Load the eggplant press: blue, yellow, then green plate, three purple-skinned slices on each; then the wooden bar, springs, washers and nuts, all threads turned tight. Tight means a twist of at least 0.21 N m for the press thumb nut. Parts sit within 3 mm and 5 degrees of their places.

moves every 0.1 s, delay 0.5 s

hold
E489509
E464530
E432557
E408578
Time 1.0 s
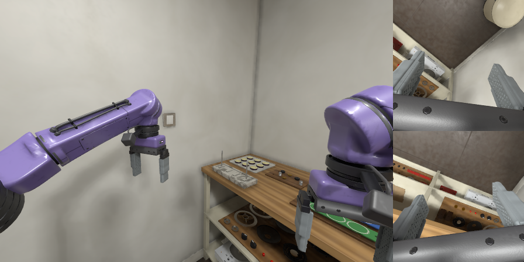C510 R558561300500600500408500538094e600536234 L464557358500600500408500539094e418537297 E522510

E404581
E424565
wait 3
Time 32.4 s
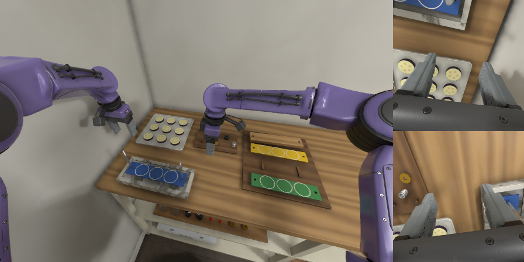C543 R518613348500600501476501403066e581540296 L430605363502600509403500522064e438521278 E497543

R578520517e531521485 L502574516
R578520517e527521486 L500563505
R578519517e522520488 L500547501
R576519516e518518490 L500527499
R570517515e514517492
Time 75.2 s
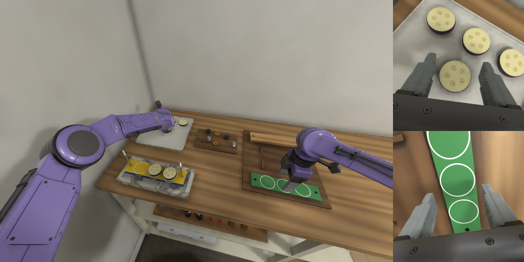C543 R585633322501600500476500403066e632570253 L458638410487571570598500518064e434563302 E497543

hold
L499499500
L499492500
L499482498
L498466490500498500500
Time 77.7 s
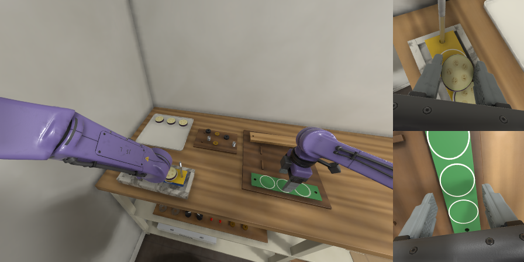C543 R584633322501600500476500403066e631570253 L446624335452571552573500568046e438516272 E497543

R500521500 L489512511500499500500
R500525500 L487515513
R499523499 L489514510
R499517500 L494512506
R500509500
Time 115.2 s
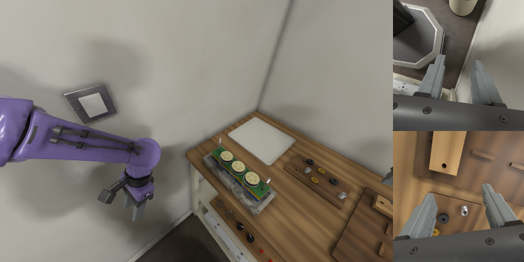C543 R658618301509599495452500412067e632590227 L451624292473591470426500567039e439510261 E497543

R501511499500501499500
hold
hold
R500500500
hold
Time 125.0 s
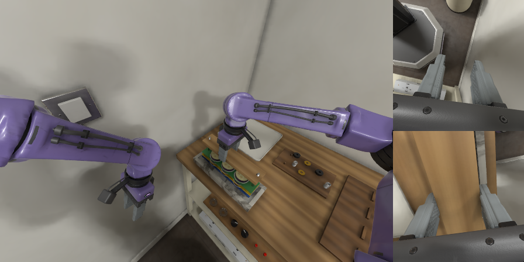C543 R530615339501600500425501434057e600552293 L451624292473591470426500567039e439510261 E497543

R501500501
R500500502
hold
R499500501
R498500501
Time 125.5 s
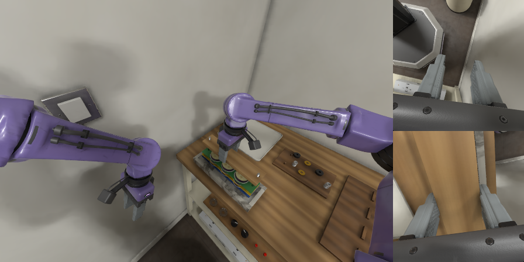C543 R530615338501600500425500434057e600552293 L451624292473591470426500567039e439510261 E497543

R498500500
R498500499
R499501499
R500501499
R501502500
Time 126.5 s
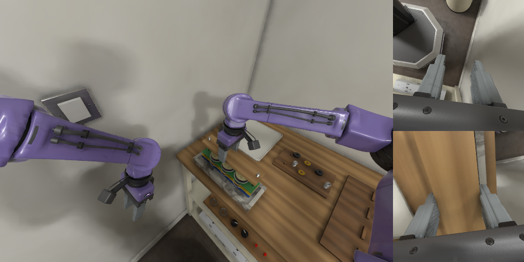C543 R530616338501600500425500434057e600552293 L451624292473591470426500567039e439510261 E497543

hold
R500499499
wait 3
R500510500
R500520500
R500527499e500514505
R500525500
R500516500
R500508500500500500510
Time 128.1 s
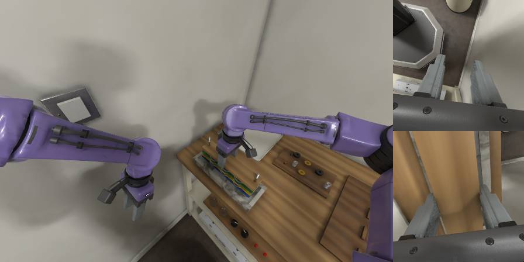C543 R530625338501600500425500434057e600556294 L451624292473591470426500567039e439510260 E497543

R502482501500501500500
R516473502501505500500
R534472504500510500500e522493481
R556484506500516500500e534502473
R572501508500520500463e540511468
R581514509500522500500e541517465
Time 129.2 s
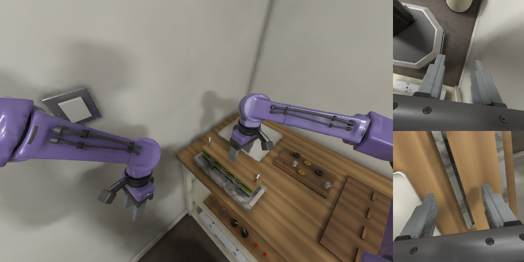C543 R545617340500600500416500446052e609555287 L451624292473591470426500567039e439510261 E497543

R582520509500523500500
R576518508500521499500
R561515506500517499500
R544510505500512499500
R524505503500507499500
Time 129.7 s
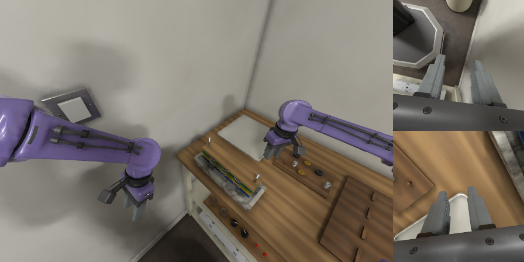C543 R579625344500600500403500476028e623564272 L451624292473591470426500567039e439510261 E497543

hold
hold
hold
R500500500
hold
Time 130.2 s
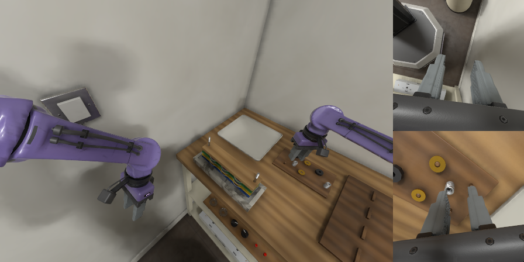C543 R608631347500600500400500503028e627568265 L451624292473591470426500567039e439510261 E497543

R500503500
R499509500501500501500
R499517500
R499524500
R500524500
R500520500
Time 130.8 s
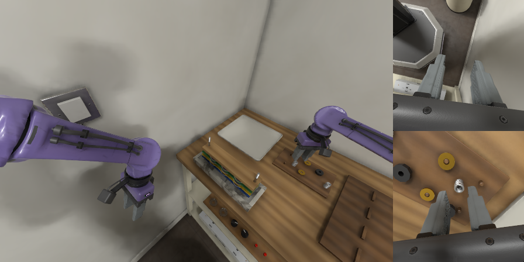C543 R611632347500600500400500506028e627568265 L451624292473591470426500567039e439510261 E497543

R500514500
hold
R500502500500500500483
hold
hold
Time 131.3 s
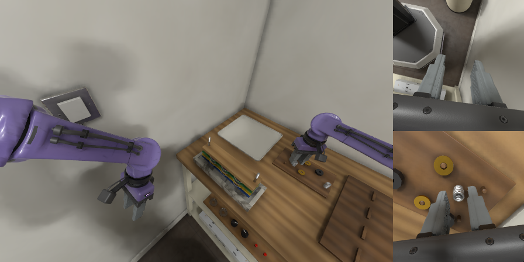C543 R610639347500600501400499506028e627570266 L451624292473591470426500567039e439510261 E497543

hold
R499496500500500500495
R499489499
R490480501
R473472503500501500500
R454468506e492487513
R438469507500502500500e487485521
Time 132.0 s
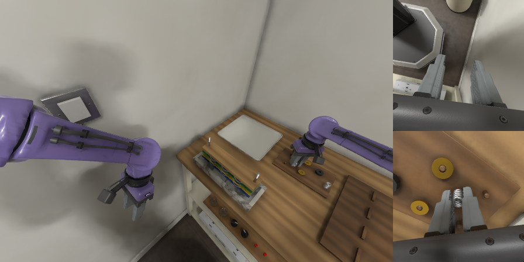C543 R610642347500600501400500506016e627570266 L451624292473591470426500567039e439510261 E497543

R430471508499503500500e482483527
R426472508e478480530
R426472508500503500500e474477531
R426473508500503500500e470477532
R426473508e465477533
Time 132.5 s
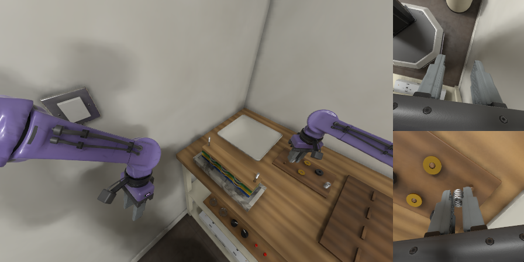C543 R604634348500600501400499507016e626568268 L451624292473591470426500567039e439510261 E497543

R425473508500503501500e461477532
R425473508e458477530
R426473509500503501500e454479529
R426472508500503500500e450479527
R426473508500503500500e446481525
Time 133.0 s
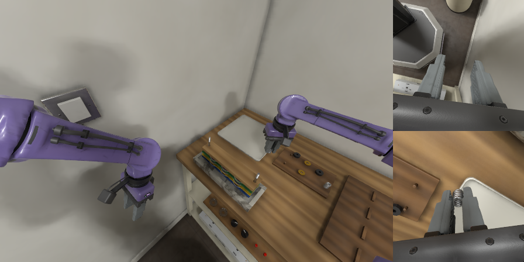C543 R575623351500600500401500511016e617559279 L451624292473591470426500567039e439510261 E497543

R427473508e444483521
R430475508501502501500e444487518
R441478506501502501500e450490513
R456484505e462493508
R473489503500501500500e475496504
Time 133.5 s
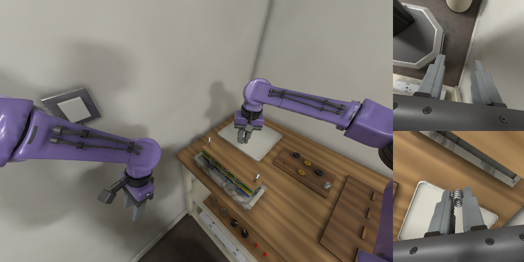C543 R544611355500600500401500515016e599550292 L451624292473591470426500567039e439510261 E497543

R487495502
hold
hold
hold
R500504496
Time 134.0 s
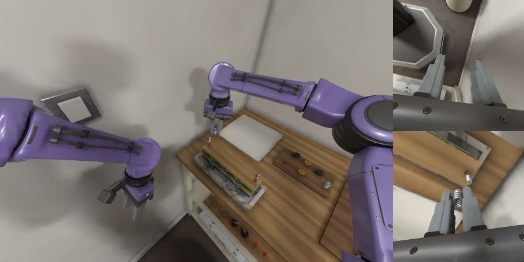C543 R518602358500600500402500518016e578544300 L451624292473591470426500567039e439510261 E497543

R500508493501500501500
R500511493
R500512496
R500513499
R499514500
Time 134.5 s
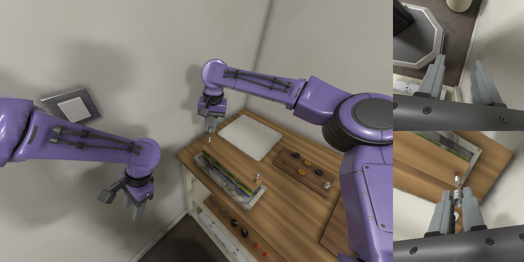C543 R514601359500600500402500519016e574544300 L451624292473591470426500567039e439510261 E497543

R499516500
R500520500
R501526499e503512505
R501530499e503515506
R500528500
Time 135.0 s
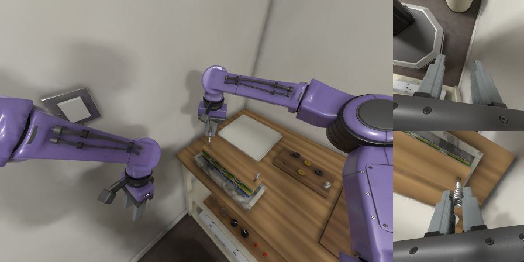C543 R514605357499600501402499519016e576545300 L451624292473591470426500567039e439510261 E497543

R500521500
R500512500
R500505500500500500513
hold
hold
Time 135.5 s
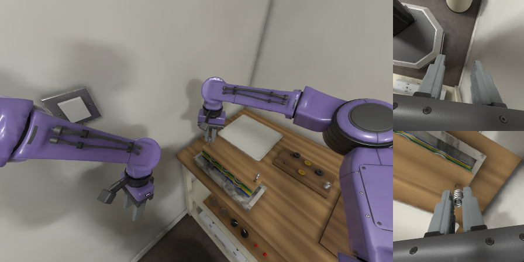C543 R514613357499600501402499518017e577548302 L451624292473591470426500567039e439510261 E497543

hold
R500498500
R500491499
R501481499
R504463498e503485493
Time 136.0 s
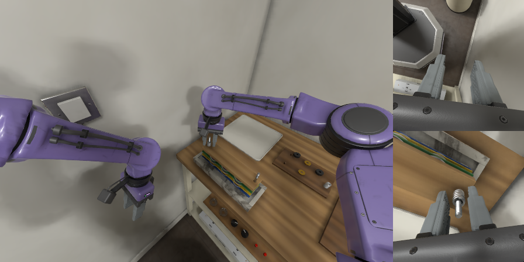C543 R514619357499600501402499519029e577551303 L451624292473591470426500567039e439510261 E497543

R512451496e508481490
R531458491e527483484
R552477484e546490478
R568499479e560500474
R576512477e565509470
R577519477e563515467
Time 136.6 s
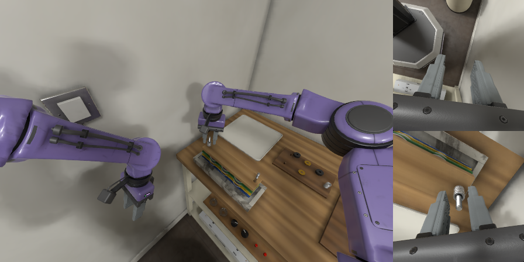C543 R514614357499600500402499519029e577548301 L451624292473591470426500567039e439510260 E497543

R576522477499501499500e560520463
R575522477e555523460
R576523476e552527457
R577523476e548531454
R577523476
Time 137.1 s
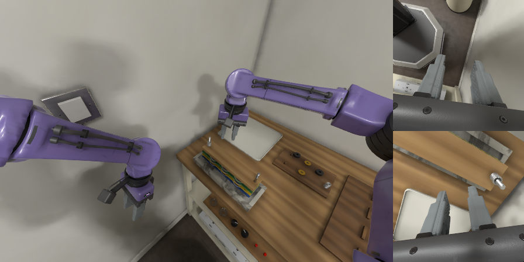C543 R534605351499600501402499519029e595545293 L451624292473591470426500567039e439510261 E497543

R577523476
R576522476
R576522476
R576522476
R577523477
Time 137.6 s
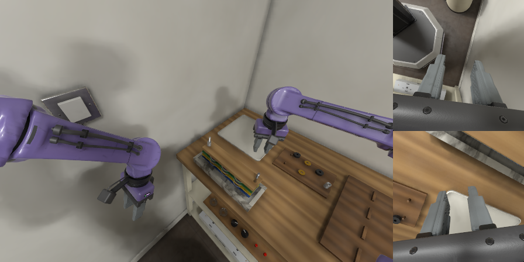C543 R565613341499600501402499519029e618555276 L451624292473591470426500567039e439510261 E497543

R577523477
R574522477
R569520478
R555516482
R540512487
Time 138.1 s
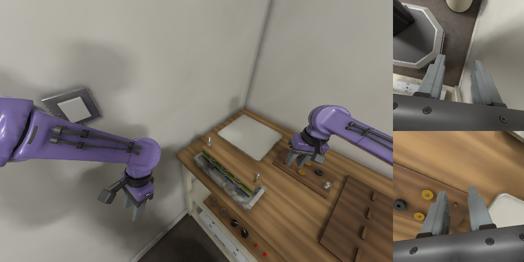C543 R596622332499600501402499519029e631570255 L451624292473591470426500567039e439510261 E497543

R522507493
hold
R503501499
hold
hold
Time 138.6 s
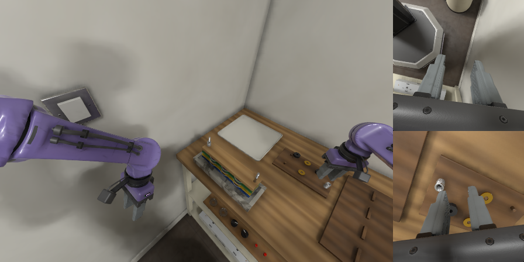C543 R624630323499600501402499519029e633583239 L451624292473591470426500567039e439510261 E497543

R500506500
R500513500
R500521500
R500525500
R500523500
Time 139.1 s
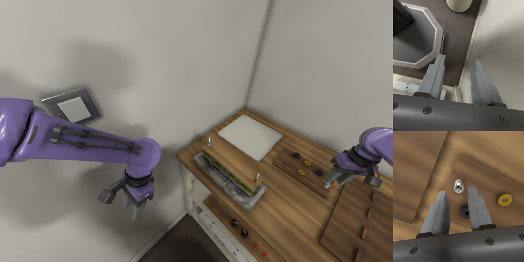C543 R630632321500600500402500519029e633585237 L451624292473591470426500567039e439510261 E497543

R500517500
R500510500
R500504500500500499483
hold
hold
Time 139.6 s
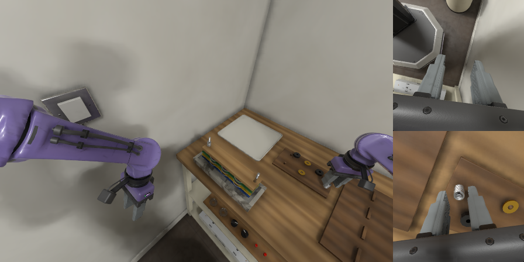C543 R630639321500600500402500519029e633585237 L451624292473591470426500567039e439510261 E497543

hold
R499499500500500500495
R499491500
R495482499
R478471498500498501500
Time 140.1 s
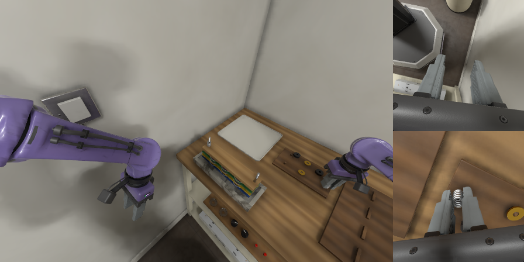C543 R630642321501600500402501519016e633585237 L451624292473591470426500567039e439510261 E497543

R457465497500496501500
R438462497500495500500
R427463496499494500500
R421464495499494500500
R420465495499493501500
R420464495500493501500
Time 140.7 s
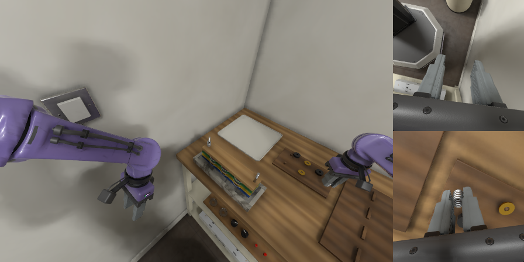C543 R627636321500600500402500518016e633585237 L451624292473591470426500567039e439510261 E497543

R420464495500493501500
R419464495500493501500
R419465495500493501500
R421466495500493501500e477454545
R426468495500494501500e472456543
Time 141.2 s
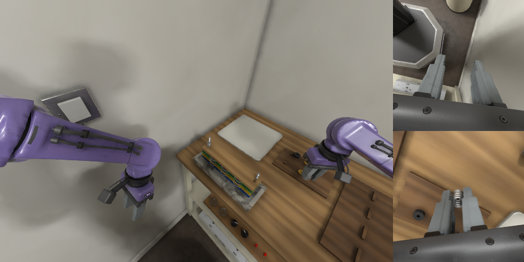C543 R597621320501600500401501510016e633579243 L451624292473591470426500567039e439510261 E497543

R440474496499495501500
R457481497
R476489498500498501500
R489495499
hold
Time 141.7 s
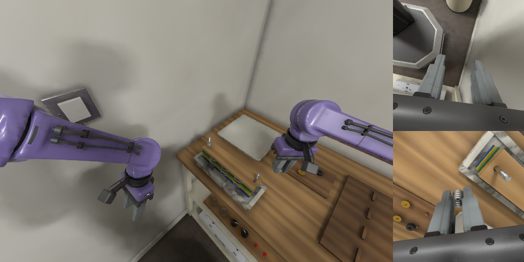C543 R565607318501600501400501500016e628562260 L451624292473591470426500567039e439510261 E497543

hold
hold
hold
hold
R500502498
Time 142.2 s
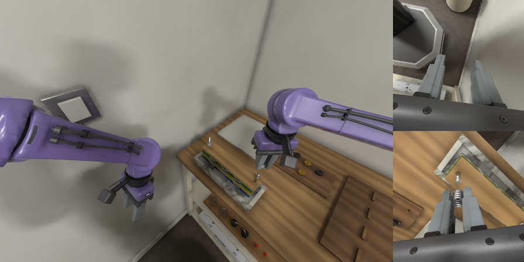C543 R551601317500600500400500496016e621551270 L451624292473591470426500567039e439510261 E497543

R500504496
R500506494
R500507494
R500508495
R500510497499500500500
R500512499
R500513500
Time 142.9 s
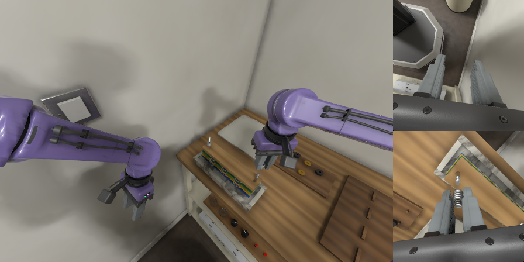C543 R551601316500600500400500496016e621552270 L451624292473591470426500567039e439510261 E497543

R500516500
R500519500
R500526500
R499530500e503514504
R499528500
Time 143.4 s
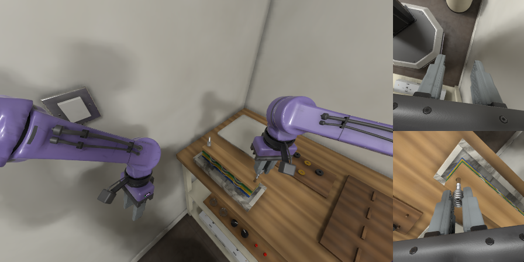C543 R551605315500600500400500496016e621553269 L451624292473591470426500567039e439510261 E497543

R500521500
R500511500
R500505499501500500513
hold
hold
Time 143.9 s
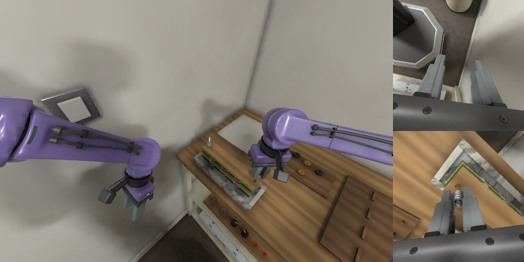C543 R551613315500600499400500496016e622556270 L451624292473591470426500567039e439510261 E497543

hold
R500498500
R500491500
R501481501
R505464502
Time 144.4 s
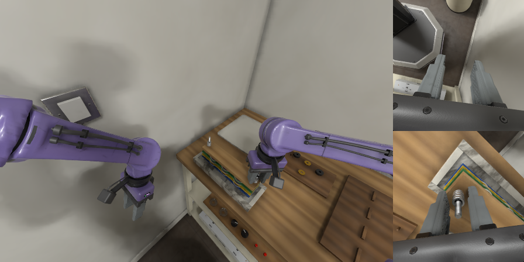C543 R551619315500600500400500496029e622559271 L451624292473591470426500567039e439510261 E497543

R513454505
R532467511500499500500
R551493517500499500508
R564519522499499500500
R570534524499499500500
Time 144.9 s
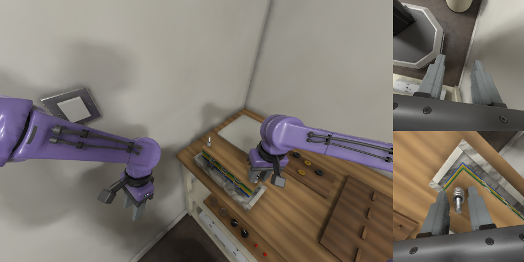C543 R551615315500600500400500496029e622558271 L451624292473591470426500567039e439510261 E497543

R570539524
R569541523500498499500
R569541523
R569541523
R568540523501499499500
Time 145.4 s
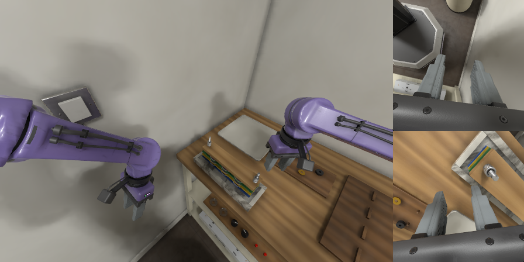C543 R567609321499600500400499495037e627560263 L451624292473591470426500567039e439510261 E497543

R563537521501498499500
R551530517
R536521512
R520512506
R509505503
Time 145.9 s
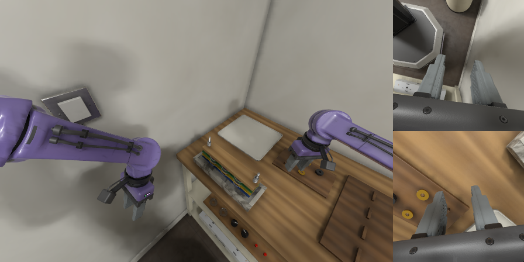C543 R595625330499600499400499493037e631570255 L451624292473591470426500567039e439510261 E497543

hold
hold
hold
R500509500
R500518500
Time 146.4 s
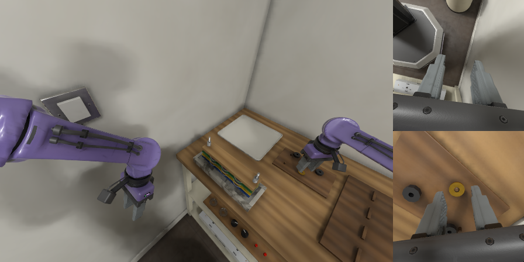C543 R612635336499600500400499492037e631573254 L451624292473591470426500567039e439510261 E497543

R500523500499500499500
R500521500
R500513500
R500506500500500500483
R500501500
hold
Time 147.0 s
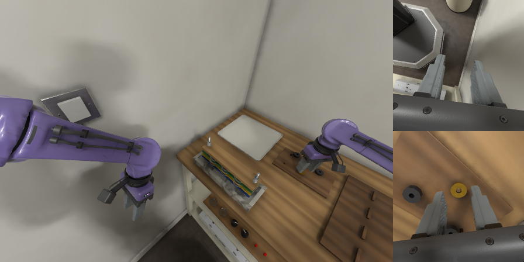C543 R613637336500600500400500492037e631573254 L451624292473591470426500567039e439510261 E497543

hold
R500499500
R500492500
R497482500
R485470503e500498503
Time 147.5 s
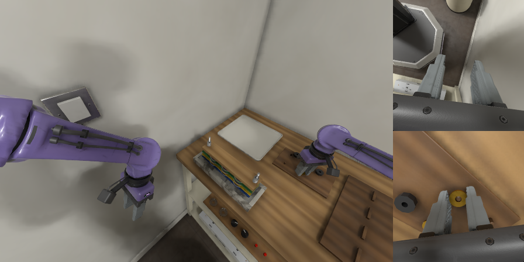C543 R613643336501600499400500492025e631573256 L451624292473591470426500567039e439510261 E497543

R469462507500501500500
R450463512
R435468516500502500500
R426473518500502500500
R423476518
R422477518500502501500
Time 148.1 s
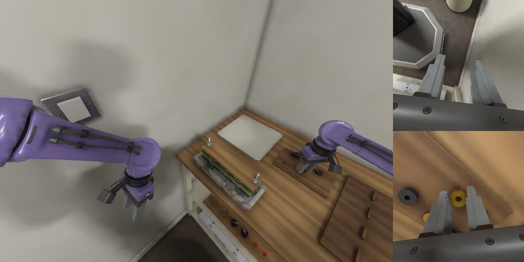C543 R610637337500600500400500492025e631573255 L451624292473591470426500567039e439510261 E497543

R422477518500502501500e466474543
R422477518501503501500e461476543
R422477518e457477541
R422477518501502501500e452477539
R422477518500502501500e447479537
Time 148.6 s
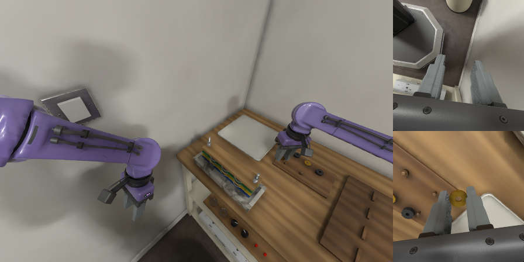C543 R584624343501600499400501494025e625564268 L451624292473591470426500567039e439510261 E497543

R421477518500502501500e442481534
R422477518500502501500e438484531
R424478518501502501500e437487526
R430480516501502501500e439491521
R444484513e449495515
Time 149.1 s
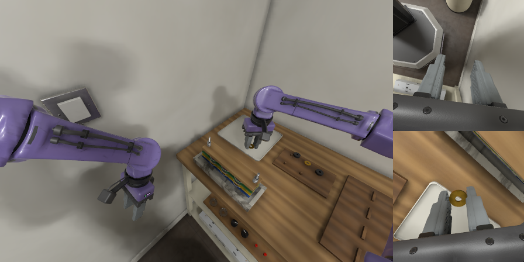C543 R552615351501600500400501498025e609554286 L451624292473591470426500567039e439510261 E497543

R460488510e463498510
R478493506
hold
hold
hold
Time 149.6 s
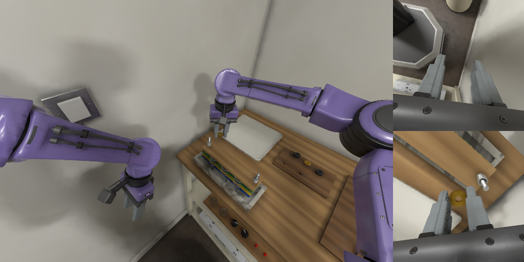C543 R522606358500600499400500501025e584547299 L451624292473591470426500567039e439510261 E497543

hold
R500502497
R501504495500501500500
R501506492
R502507492
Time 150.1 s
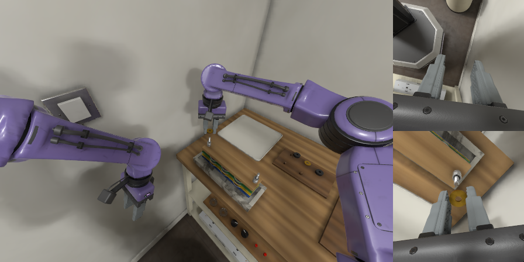C543 R514604360500600500400500501025e574546301 L451624292473591470426500567039e439510261 E497543

R501509494
R501510497500500499500
R500512499
R500513500
R500516500
R500517500
